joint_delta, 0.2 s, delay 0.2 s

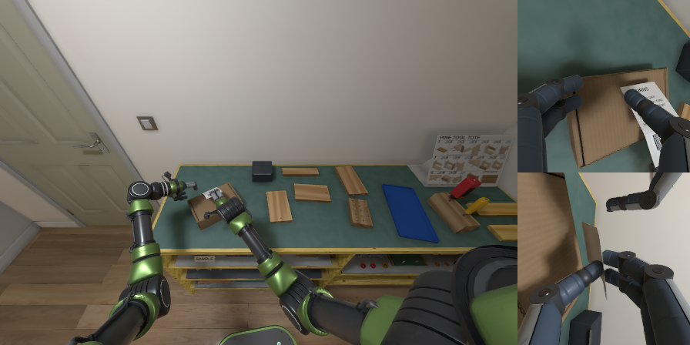R joints -32 16 91 -4 -72 7, 668 111 161, 88 40 -26, 24 11 97, 0, tips 0 -8 144, 12 5 146, -12 5 146. L joints 14 24 82 63 -81 88, 714 230 148, 48 -27 -83, 19 -90 40, 45, tips 0 31 146, 12 -30 147, -12 -30 146. Torso joints 682. Base. Camera 115 -11 840, 70 -11 -71, -15 -99 0

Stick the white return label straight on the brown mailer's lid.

R501495450504533503501t500507497i500495498m500494497 L444517463491560506499t500500500i500501500m500500500 B500500500
